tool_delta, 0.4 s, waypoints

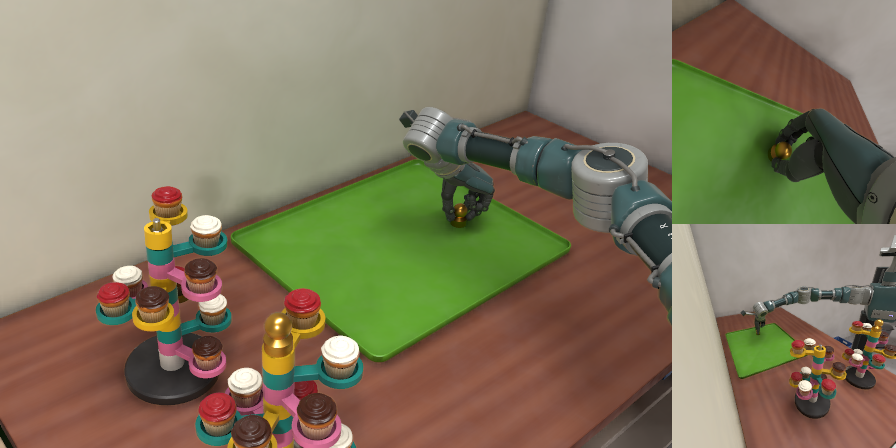R 260 749 1171, -3 100 6, 91 0 41, 19, tips 15 29 125, 23 63 125, 6 64 126, -10 40 66, -21 39 59. Base. Camera 778, 2 56 83, 100 -4 0

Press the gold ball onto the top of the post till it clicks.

R501498488500501499483t500510498i500494499m500492498r500501497l500501498 B500500500
